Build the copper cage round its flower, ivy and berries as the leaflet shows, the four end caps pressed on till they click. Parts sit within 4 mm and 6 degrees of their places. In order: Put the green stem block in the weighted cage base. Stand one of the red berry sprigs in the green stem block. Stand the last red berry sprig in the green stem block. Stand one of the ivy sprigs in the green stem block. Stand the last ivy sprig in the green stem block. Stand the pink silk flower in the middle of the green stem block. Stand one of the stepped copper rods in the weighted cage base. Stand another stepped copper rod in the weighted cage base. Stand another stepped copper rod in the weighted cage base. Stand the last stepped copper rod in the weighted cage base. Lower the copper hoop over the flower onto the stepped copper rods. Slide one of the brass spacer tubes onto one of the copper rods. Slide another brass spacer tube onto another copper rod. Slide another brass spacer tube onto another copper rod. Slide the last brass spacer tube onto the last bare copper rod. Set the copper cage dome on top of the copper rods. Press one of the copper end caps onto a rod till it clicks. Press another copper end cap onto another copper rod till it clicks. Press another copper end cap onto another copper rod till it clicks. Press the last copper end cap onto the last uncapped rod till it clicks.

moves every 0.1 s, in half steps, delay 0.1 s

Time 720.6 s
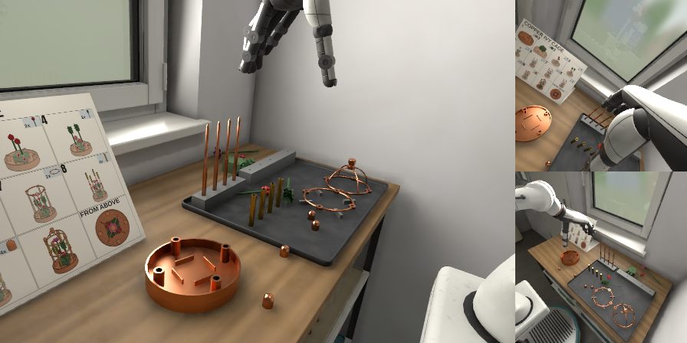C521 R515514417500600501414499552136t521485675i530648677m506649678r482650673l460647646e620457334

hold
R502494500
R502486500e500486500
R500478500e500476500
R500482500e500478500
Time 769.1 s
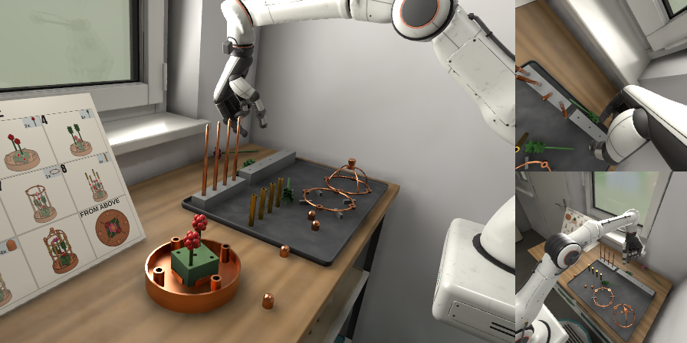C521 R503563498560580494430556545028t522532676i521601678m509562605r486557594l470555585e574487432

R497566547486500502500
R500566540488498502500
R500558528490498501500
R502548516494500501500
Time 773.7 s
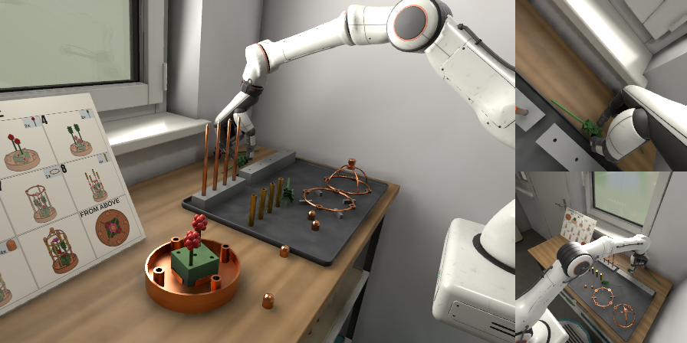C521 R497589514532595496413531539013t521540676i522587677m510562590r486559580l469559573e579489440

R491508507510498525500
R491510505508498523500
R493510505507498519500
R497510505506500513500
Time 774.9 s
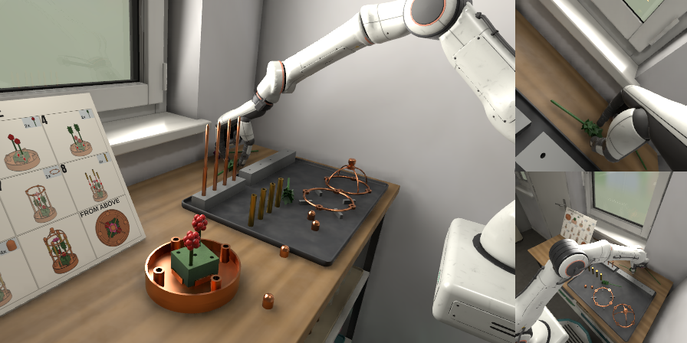C521 R492593517507600505408505538014t521540676i522588678m510564589r486560580l469559572e584482439

R504500499495500505500t500498500i500501500
Rt500498500i500502500
R502500500494500503500t500497500i500503500
R504498499489500508500t500492500i499511500m500498504r500499502l501498503
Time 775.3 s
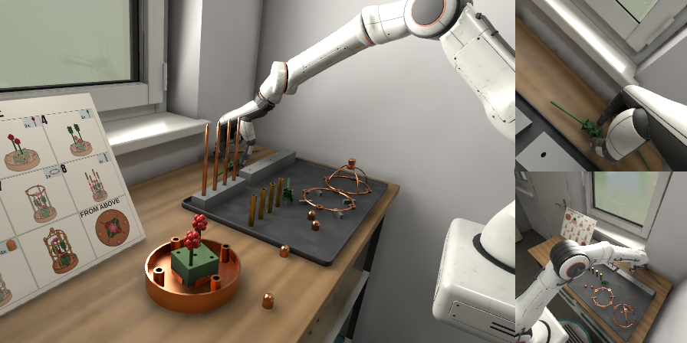C521 R492593516505600502408503538018t521538676i522590678m510564589r486560580l469559572e585483440

R506498499484500513500t500494500m500497506r500497509l501496505
R506498499484500513500t500497500m499497511l501497508
R504498499485500510500m499500509r500499505l500499505
Rm499501508r500500503l500500503
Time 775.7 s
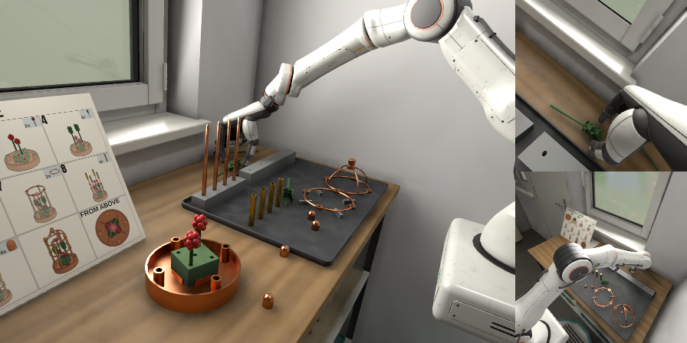C521 R492593516497600492407500538027t521532676i521601678m509560598r486557588l470555579e587484443

Rm500502505r500500503l501500502
R500498498500502502500m500500503l501500502
R502498500m500500502r500500503l501500503
Rm500500501r500500503
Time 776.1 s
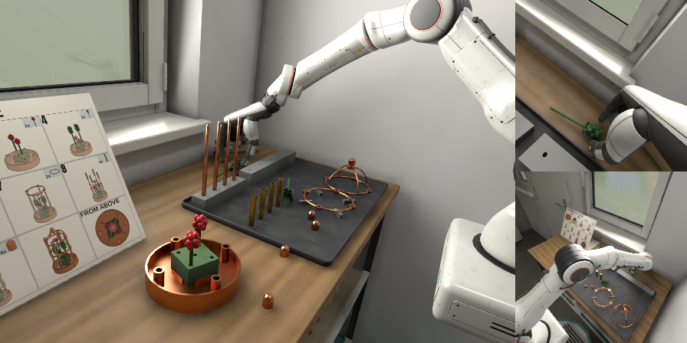C521 R492593516495599489408499538028t521532676i521602678m509561604r486557591l470556582e587485444

Rl500500502
hold
R501500496500498500500
R503506493
R505508493500498498500
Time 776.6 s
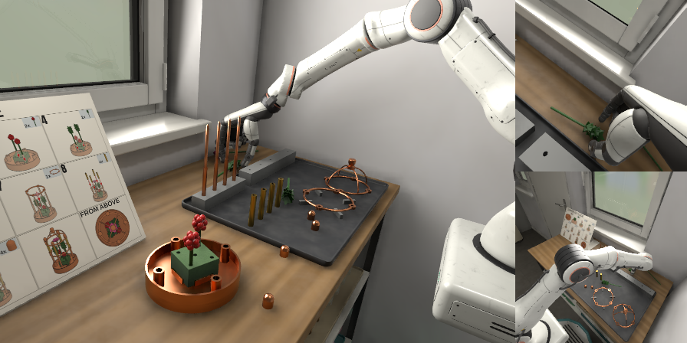C521 R492594515495599489407499537028t521532676i521602678m509561605r486557594l470555584e587485444

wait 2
R502498498
hold
R502500500t500504500i500495500
R502502500
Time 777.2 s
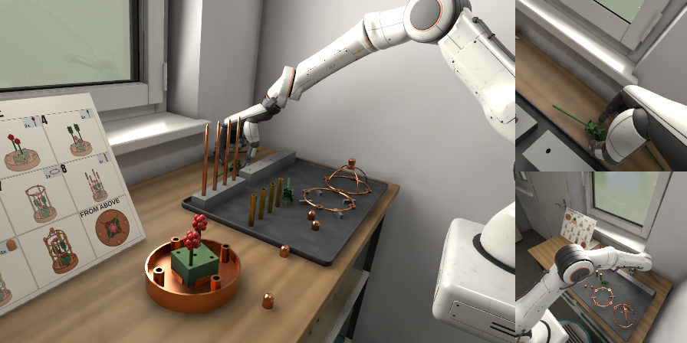C521 R493595515496599489407500537027t521532676i521601678m509561605r486557594l470555584e587485444

Rt500504500i500495500
Rt500503500i500495500
Rt500503500i500495500
Rt500503500i500495500
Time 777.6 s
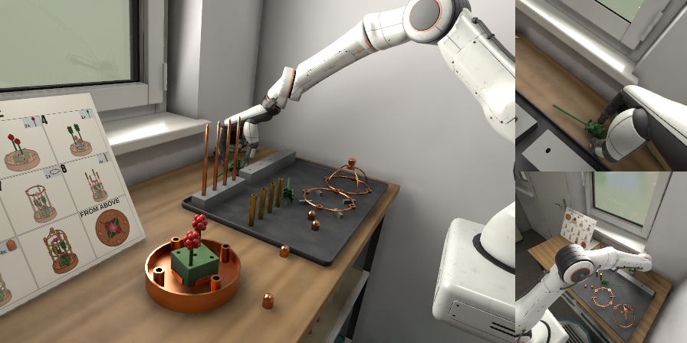C521 R493595515496599489407500537020t521537676i522595678m509561605r486557594l470555584e587485444

Rt500503500i500494500
Rt500504500i500494500
R502492500t500499500i500498499
R502482500t500504499i500494498m500500499r500500499l501500499
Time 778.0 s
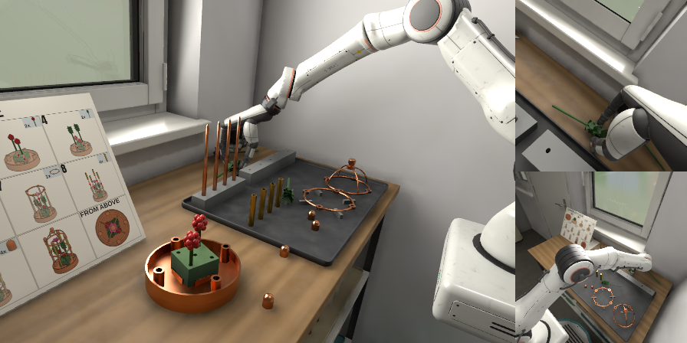C521 R493595515496599489407500537015t522539677i522591679m509561605r486557594l470555584e587485444

R502474500t501510498i501490497m500500496r500500496l501500496
R500472500t501515496i501488496m500499495
R500478498i502488497m500500495r500500496l501501496
R502490498t501515497m500500495r500500496l501501496
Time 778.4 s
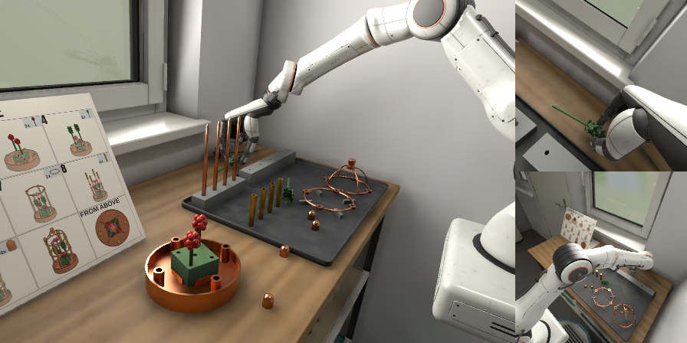C521 R493590515495599490407500537014t522540676i522589678m509561601r486557590l470556581e588483443

Rt501514497i502487497m500500496r500500496
Rt501513497m500500496r500501496l500501497
Ri502486496m500500496r500501496l500501497
R499486492502500500500
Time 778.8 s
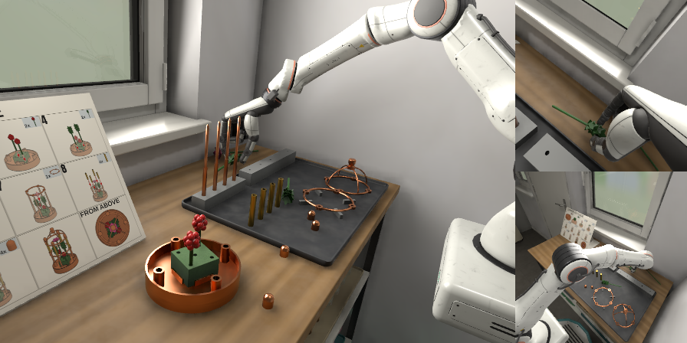C521 R493590515496599489407500537013t522541676i522590678m509562596r486558585l470557577e588483443

R495464482506498499500m500500496r499501496l500501497
R491438469510496499500
R488416457514494496500m500501497r499501497l500501498
R484404448516494496500
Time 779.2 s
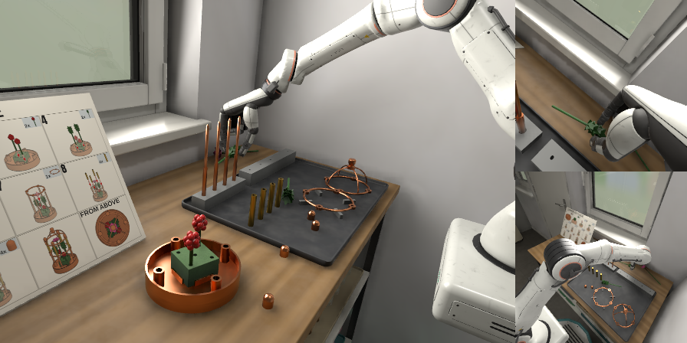C521 R491581511497600494406499535013t522541676i522589678m509562591r486559581l469558573e589478439

R484400446518494495500m500502498r500502499l500501499
R485402444518494495500
R485400440518492495500
R487404439518492495500
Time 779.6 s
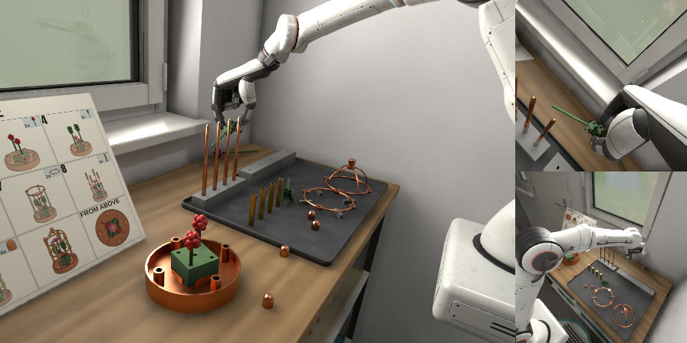C521 R488560500499600507405497531015t522541676i522589678m510564589r486560580l469559572e594467426

R487406437518492495500
R490408433519492495500
R493410426521492495500
R498420419524490496500
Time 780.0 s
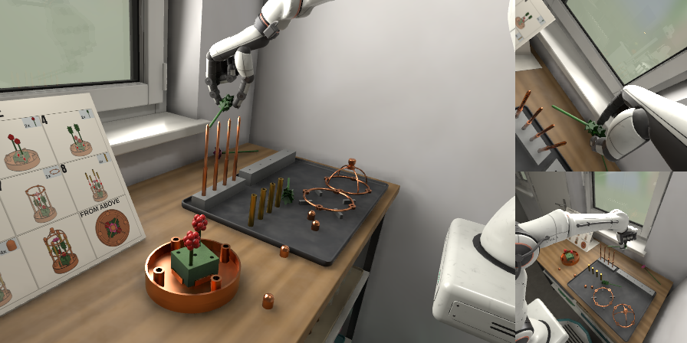C521 R485540487501598522403496525015t522541676i522589678m510564589r486560580l469559572e600460414

R503432413525488494500
R504456406527486494500
R501478399529484494500
R498498393532484495500
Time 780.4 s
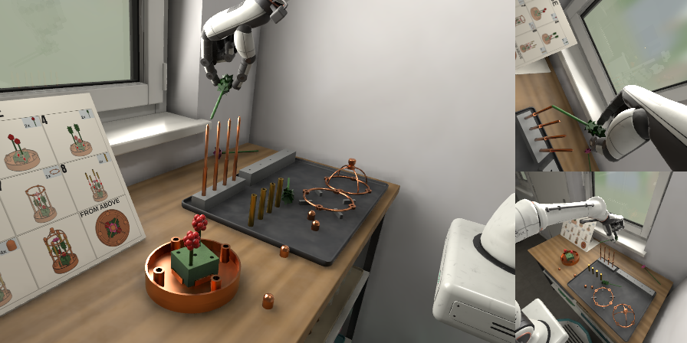C521 R485528469502591541401495516015t522541676i522589678m510564589r486560580l469559572e609455402

R493508390534482497500
R493516388534482497500
R493520388532482499500
R493520390531480501500
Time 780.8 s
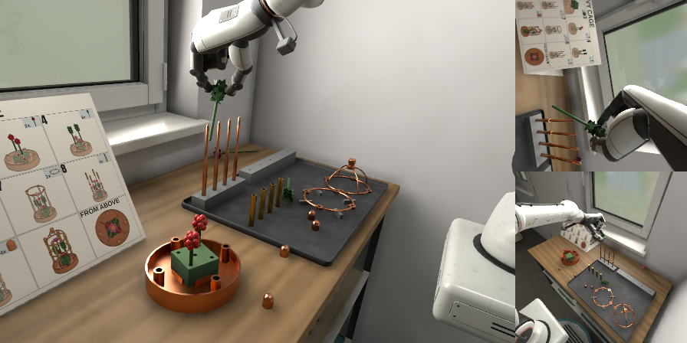C521 R482529446497578563400495502015t522541676i522589678m510564589r486560580l469559572e615453394

R494522392531480501500
R494524394533480503500
R495524398531480505500
R495526402531480507500
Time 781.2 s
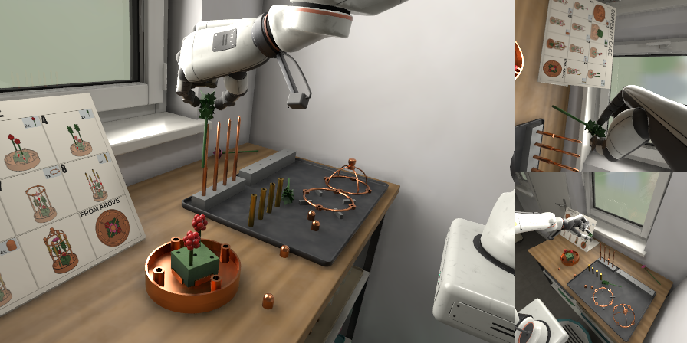C521 R479533423485560578401494486015t522541676i522589678m510564589r486560580l469559572e616453390

R495528402531478507500
R498528403529478508500
R500528409530478510500
R502532409530478510500
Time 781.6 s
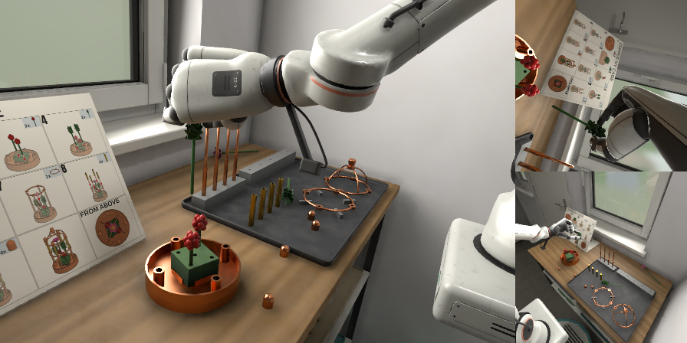C521 R476538401469540586405493469015t522541676i522589678m510564589r486560580l469559572e611454385

R503538411530478510500
R506544420527480508500
R511548436523482507500
R512550456517486506500
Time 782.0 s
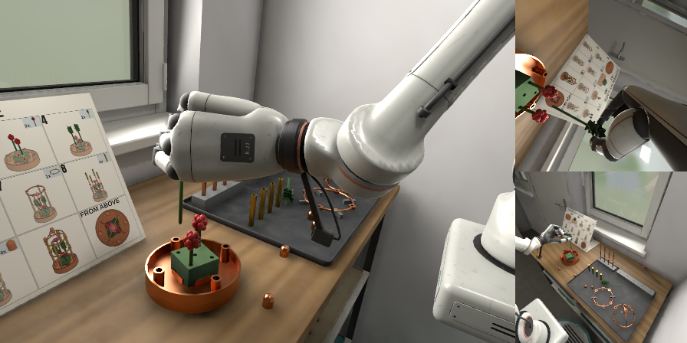C521 R475545382453519586412495453015t522541676i522589678m510564589r486560580l469559572e602457377

R507546479510494502500
R502532498
R501514504
hold
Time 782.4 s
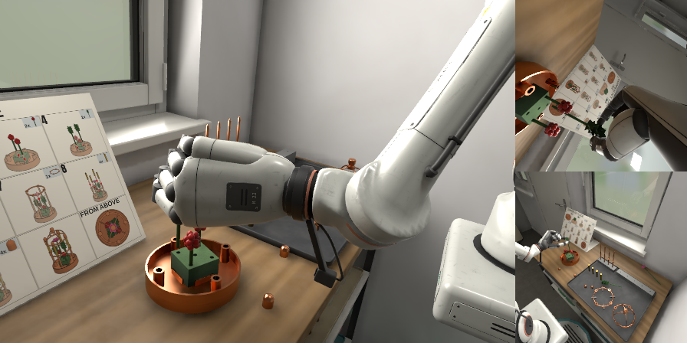C521 R476553377449513585414497449015t522541676i522589678m510564589r486560580l469559572e595462371

hold
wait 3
R501498504
hold
hold
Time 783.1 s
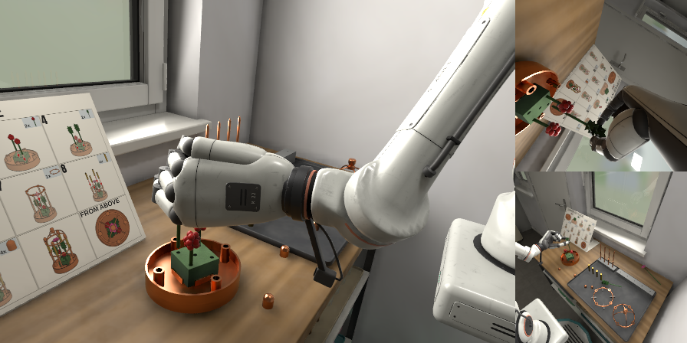C521 R476554378449513585414497449015t522541676i522589678m510564589r486560580l469559572e595462371

hold
R503502504
R503506504
R503510504
R502510502
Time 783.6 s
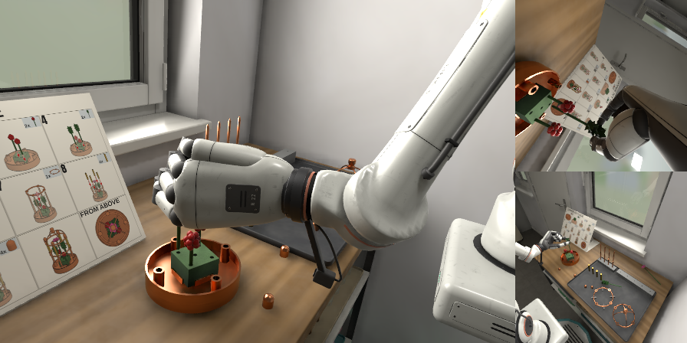C521 R476554378449513585414497449015t522541676i522589678m510564589r486560580l469559572e595462371

R502510502
R502508502
R502504502
hold
